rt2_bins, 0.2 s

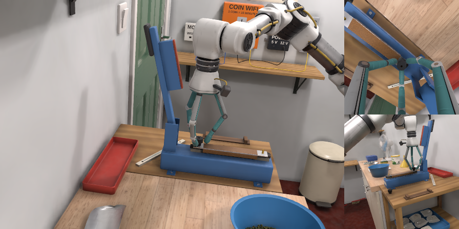R 590 175 93, -1 0 -100, 94 33 0, 28, tips 0 -20 199, 18 10 199, -17 10 199. Camera 439 1080 545, 23 -89 -39, -96 -28 8

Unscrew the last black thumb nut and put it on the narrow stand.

0 128 128 128 128 128 45 215 128 129 128 128 128 128 128 128 128
